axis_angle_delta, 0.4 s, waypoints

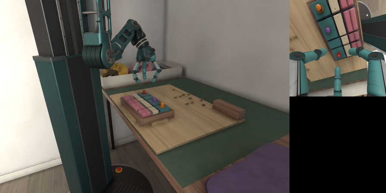R 128 218 150, -1 -1 -100, -100 -8 1, 65, tips 0 -41 147, 35 20 147, -35 20 147. Base. Camera 488 -470 374, -44 82 -37, 89 46 -2

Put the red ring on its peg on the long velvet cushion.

done
